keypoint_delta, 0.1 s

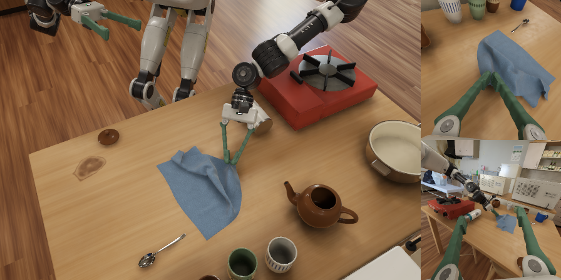R -264 563 886, 84 7 -54, -50 -30 -81, 124. L 59 798 572, -19 68 -71, -97 0 25, 2. Camera 1559, 0 78 63, 100 0 0

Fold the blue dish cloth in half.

R500500500 L510464473483508515490508508
